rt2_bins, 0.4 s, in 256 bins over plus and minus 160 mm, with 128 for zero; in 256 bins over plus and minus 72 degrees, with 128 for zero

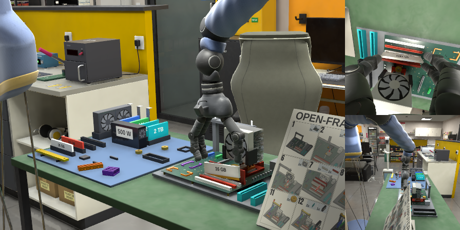R 438 -561 106, -7 -9 -99, 36 93 -11, 107, tips 0 -66 177, 15 64 179, -15 64 178. Base. Camera -961 -948 577, 91 34 -24, 34 -94 -4

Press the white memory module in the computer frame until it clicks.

0 128 128 128 128 128 128 88 128 130 128 128 127 128 128 127 128 128 128 128
